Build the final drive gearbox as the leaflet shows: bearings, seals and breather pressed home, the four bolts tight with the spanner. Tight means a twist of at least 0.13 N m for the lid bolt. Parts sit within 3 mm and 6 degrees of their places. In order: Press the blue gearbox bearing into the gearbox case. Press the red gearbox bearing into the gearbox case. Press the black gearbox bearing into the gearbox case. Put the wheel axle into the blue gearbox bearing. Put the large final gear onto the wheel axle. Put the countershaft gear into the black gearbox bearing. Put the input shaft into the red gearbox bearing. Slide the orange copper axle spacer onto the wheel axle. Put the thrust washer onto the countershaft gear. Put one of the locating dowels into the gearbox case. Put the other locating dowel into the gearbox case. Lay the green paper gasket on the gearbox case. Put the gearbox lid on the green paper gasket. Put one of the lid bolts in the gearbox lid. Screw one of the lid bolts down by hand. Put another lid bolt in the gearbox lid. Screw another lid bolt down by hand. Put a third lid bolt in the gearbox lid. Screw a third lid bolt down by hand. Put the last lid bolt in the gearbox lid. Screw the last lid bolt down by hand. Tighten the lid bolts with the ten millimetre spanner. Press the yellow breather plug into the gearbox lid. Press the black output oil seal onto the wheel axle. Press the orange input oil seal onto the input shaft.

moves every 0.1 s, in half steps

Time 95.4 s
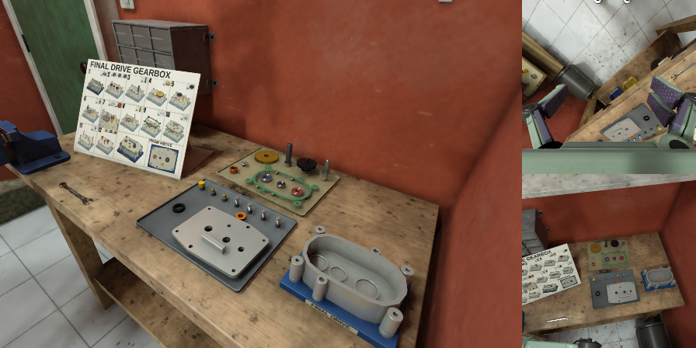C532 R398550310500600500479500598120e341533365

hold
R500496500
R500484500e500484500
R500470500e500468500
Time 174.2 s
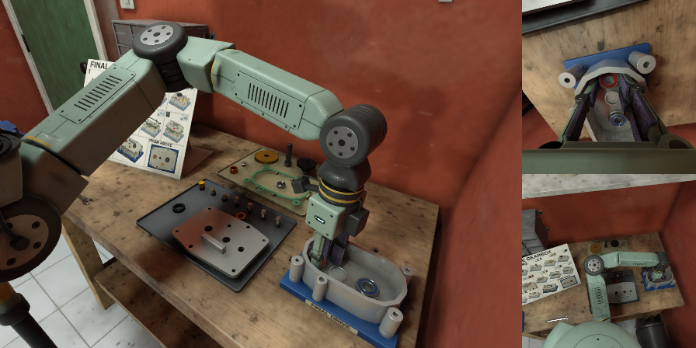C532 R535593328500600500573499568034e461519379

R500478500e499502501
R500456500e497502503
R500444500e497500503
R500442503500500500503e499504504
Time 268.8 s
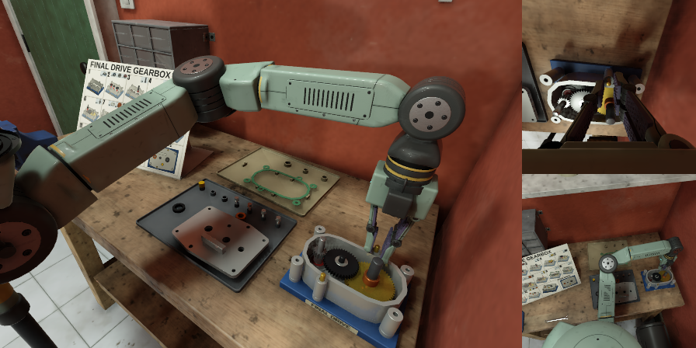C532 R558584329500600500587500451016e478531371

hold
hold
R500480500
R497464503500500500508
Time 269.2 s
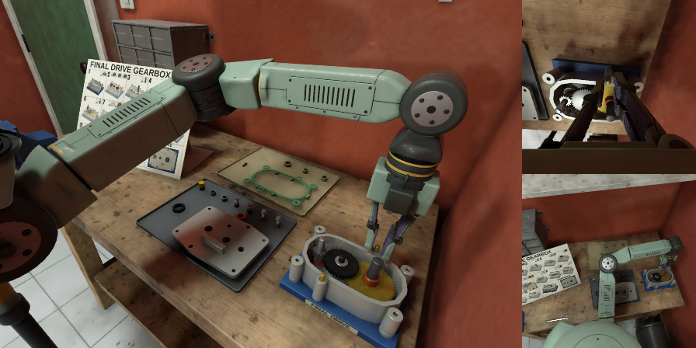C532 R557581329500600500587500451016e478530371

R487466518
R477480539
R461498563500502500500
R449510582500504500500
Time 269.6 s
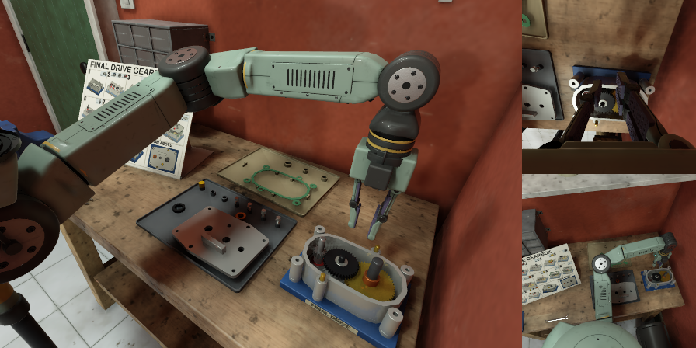C532 R551578339500600500587500450024e471528376

R442518592500504500500
R440520594501504501500
R440520594500504503500
R440518594499506501500
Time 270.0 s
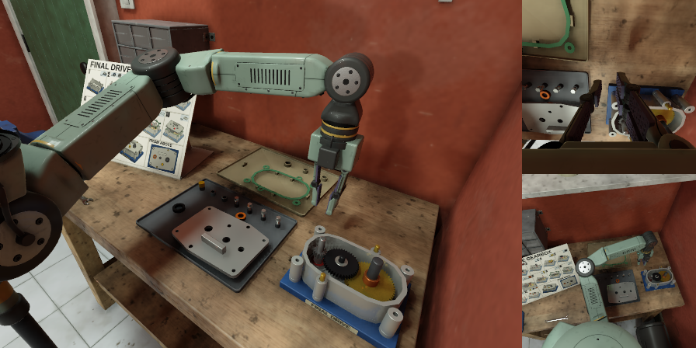C532 R537582359500600500585500447024e454530387

R439516595500506500500
R439514595501506501500
R437510596501506501500
R440508594e429520521
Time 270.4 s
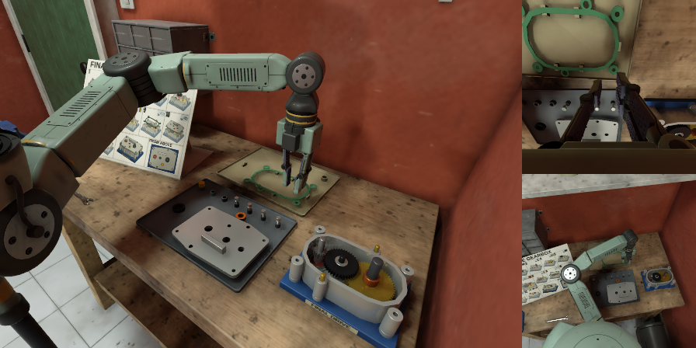C532 R523585380500600500583500444024e437533394

R439508595500504500500
R439508598
R440508594501502501500
R443508588
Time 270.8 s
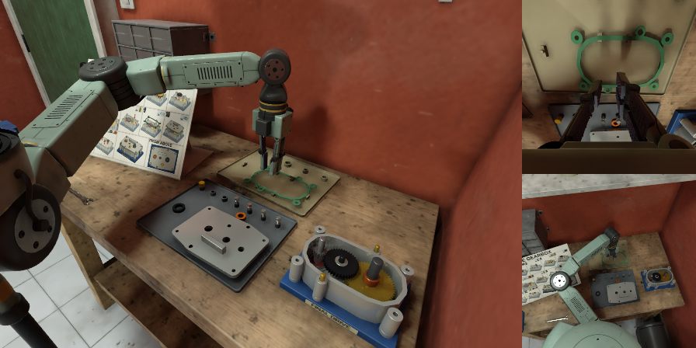C532 R510586401500600500581500442024e422537396

R453514575
R465520559
R478524535
R490522515500502500500
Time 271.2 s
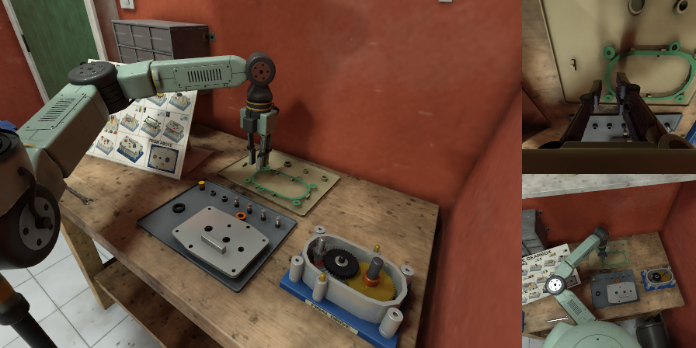C532 R503591412500600500581500442024e415540397

R497514506
hold
hold
hold
hold
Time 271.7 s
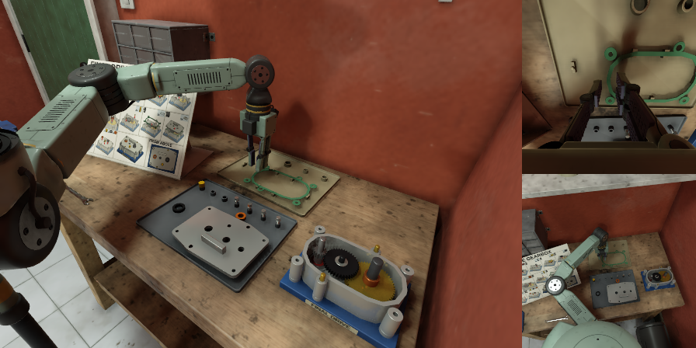C532 R503592412500600500581500441024e414541397

R499514499
R499528499500498500500
R499532499
R500524500
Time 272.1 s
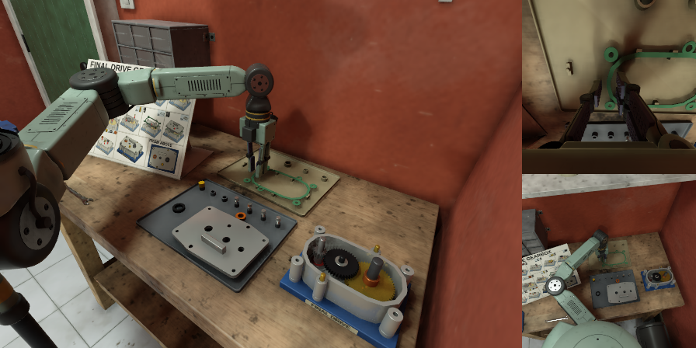C532 R503597412500600500581500442024e414543398

R500512500
hold
hold
R500500500500500500476
hold
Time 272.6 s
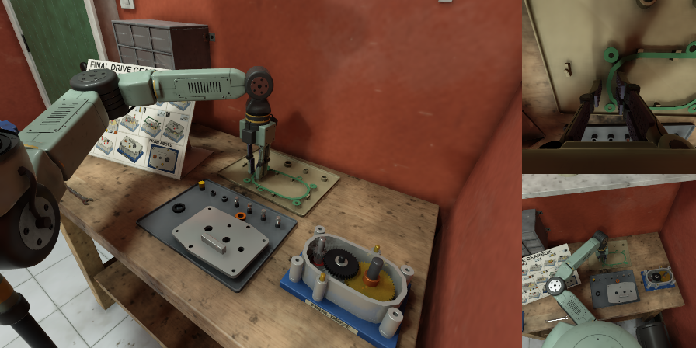C532 R503598412500600500581500442022e414544398

hold
hold
hold
hold
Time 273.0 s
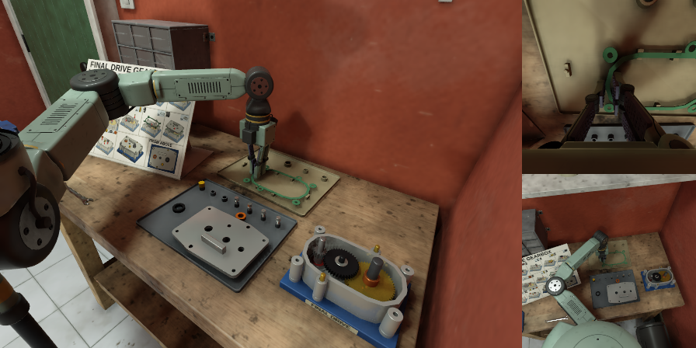C532 R503598412500600500581500442011e414544398

hold
hold
hold
hold
R500480500
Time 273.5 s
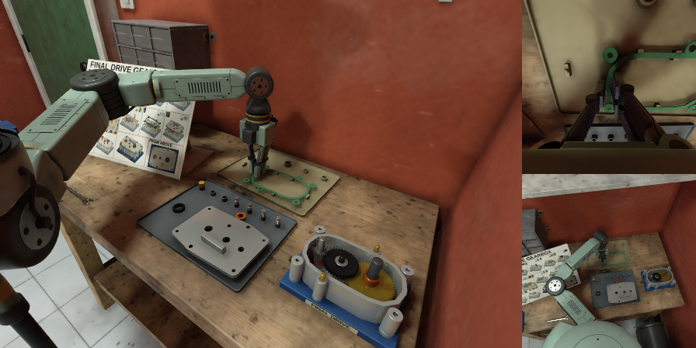C532 R503598412500600500581500442011e414544398

R501460499501502499500
R507456487503514500500
R515462472500528500500
R523470458499544501500
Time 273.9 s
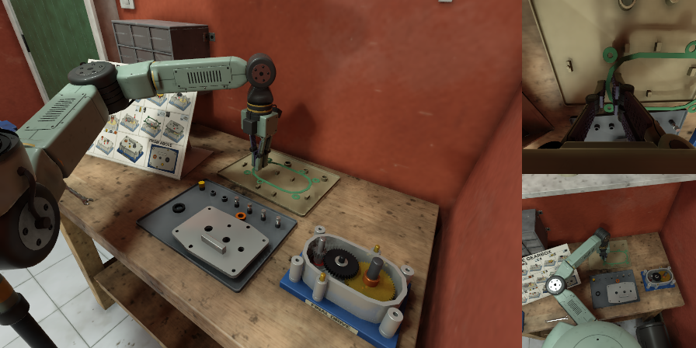C532 R504590409500600500574500433011e415539397

R528476448500556500500
R532482441500562500500
R531484440500562500500
R529486441500560500500
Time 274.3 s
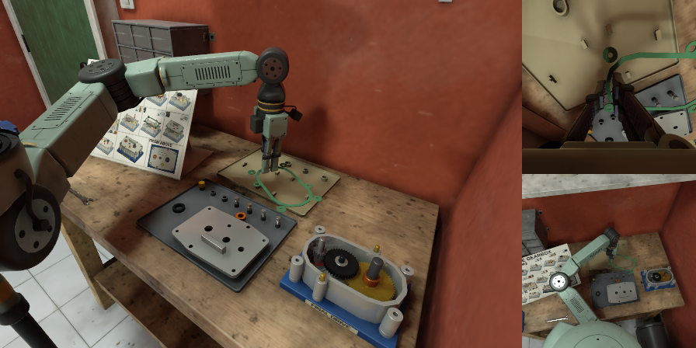C532 R511585397500600501538501407011e422538397

R532488438499562499500
R534488440499562499500
R532486438500560500500
R534486437500562500500
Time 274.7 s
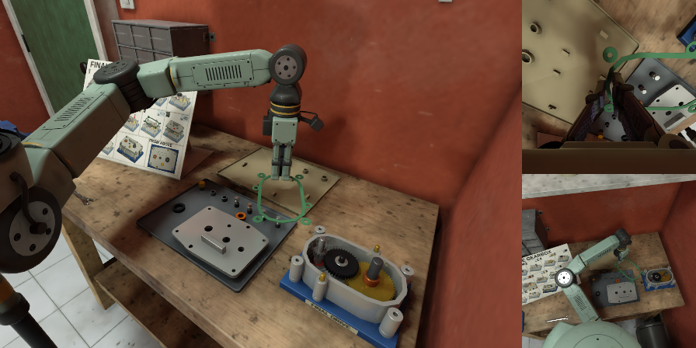C532 R518582383500600500491500400011e430538396

R534486437500560500500e545490490
R535486433499562499500e546476484
R537484431499560499500
R538482430500562500500
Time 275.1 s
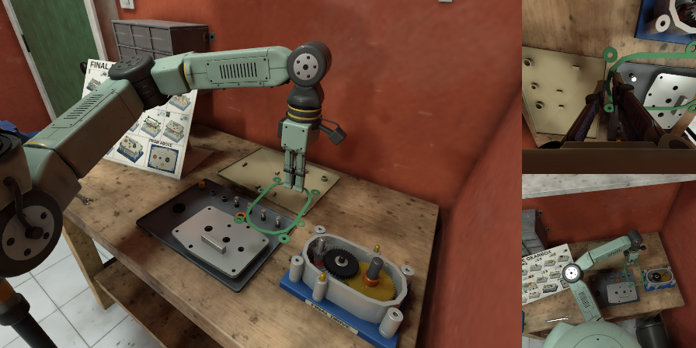C532 R526579369501600500446500416011e441535393

R538484430500562500500
R541484427499562499500
R541484424499560499500
R543486423500562500500
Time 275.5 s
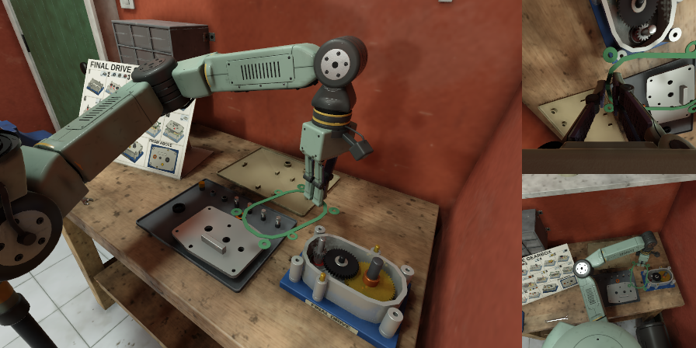C532 R535575353501600499414500450011e455535388

R544486424501562499500
R547486422500560500500
R548486420500560500500
R548488420499562499500
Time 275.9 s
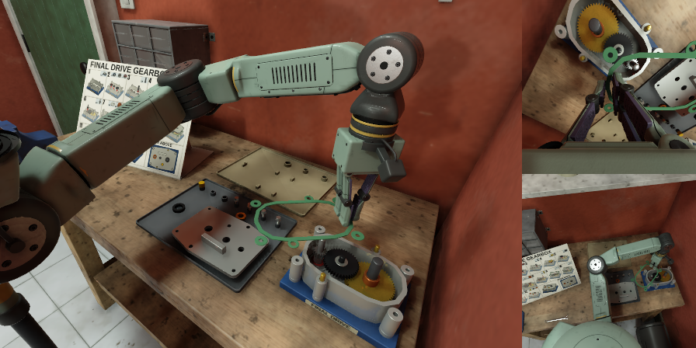C532 R546572335500600500400499495011e470534379

R548490420500560497500
R550492422500560497500
R548496423499558499500
R541504436499550499500
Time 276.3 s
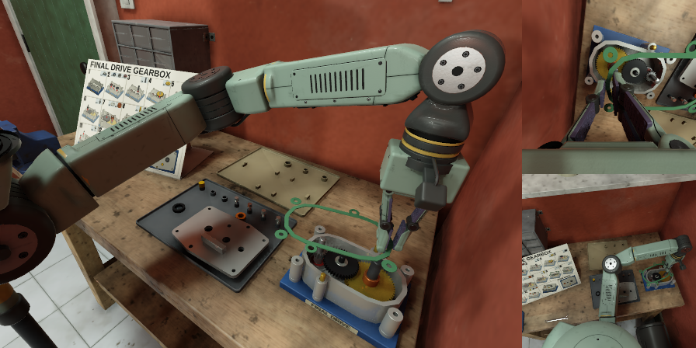C532 R557570318500600499408500540011e485534366

R532512450501538499500e531486457
R520518469501522499500e515486475
R509520486499512499500e504498493
R501516496e500506503
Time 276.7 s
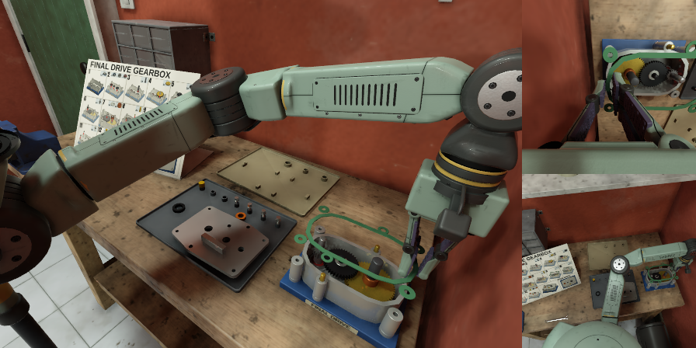C532 R562574310500600500418500557011e489533360

hold
hold
R500500500
hold
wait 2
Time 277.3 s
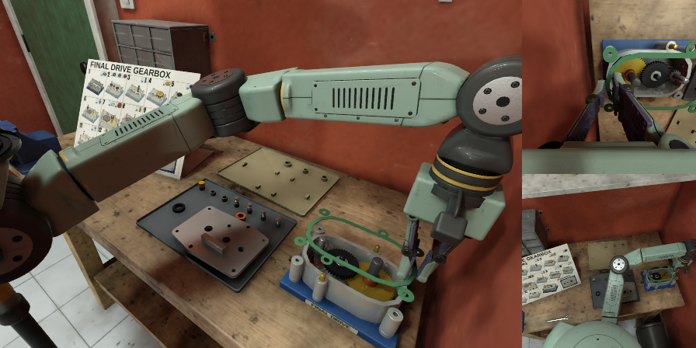C532 R562574310500600499418501557011e489533361

R500516500503500500500
R500532500503498500500
R500534500503498500500
R501526501
